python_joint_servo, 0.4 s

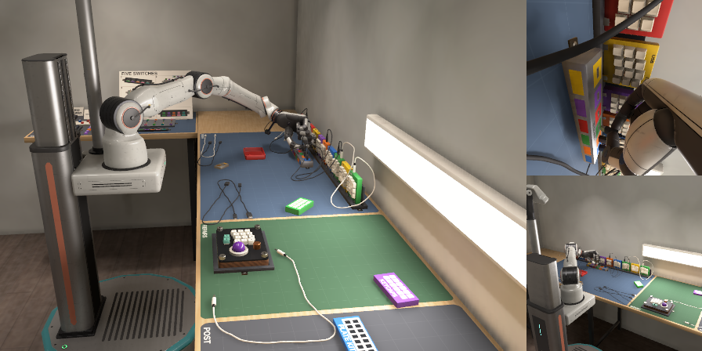R joints -41 73 43 136 -92 -108, 770 275 57, 6 -86 -50, 100 5 5, 0, tips 26 53 155, 26 78 155, 9 64 88, -15 62 79, -31 60 71. Torso joints 498. Base. Camera 350 -1652 659, 12 93 -35, 99 -12 1
arm.servo_j([-0.707, 1.282, 0.748, 2.367, -1.603, -1.880])
arm.gripper.move(0.000)
arm.move_thumb(0.026, 0.053, 0.155)
arm.move_index(0.026, 0.078, 0.155)
arm.move_middle(0.009, 0.064, 0.088)
arm.move_ring(-0.015, 0.062, 0.079)
arm.move_little(-0.031, 0.060, 0.071)
torso.move(0.498)
base.move(0.000, 0.000, 0.000)

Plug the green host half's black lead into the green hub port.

arm.servo_j([-0.703, 1.308, 0.711, 2.378, -1.609, -1.911])
arm.move_thumb(0.029, 0.073, 0.145)
arm.move_index(0.031, 0.060, 0.144)
arm.move_little(-0.031, 0.059, 0.072)
